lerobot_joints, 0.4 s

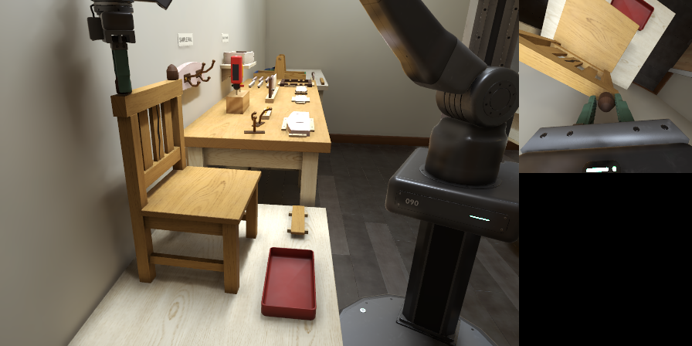R joints 45 60 24 0 96 -14, 520 -550 441, 0 0 -100, 51 86 0, 34. Torso joints 457. Base. Camera 942 35 531, -78 -51 -37, -56 83 1
{"j1.pos": 44.8, "j2.pos": 60.0, "j3.pos": 23.5, "j4.pos": -0.1, "j5.pos": 96.3, "j6.pos": -14.1, "grip.pos": 31, "t1.pos": 457.3, "forward.pos": 0.0, "left.pos": 0.0, "turn_left.pos": 0.0}

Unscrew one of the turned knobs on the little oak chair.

{"j1.pos": 44.9, "j2.pos": 59.7, "j3.pos": 24.3, "j4.pos": 0.1, "j5.pos": 95.7, "j6.pos": 38.3, "grip.pos": 31, "t1.pos": 457.2, "forward.pos": 0.2, "left.pos": 0.1, "turn_left.pos": 0.0}
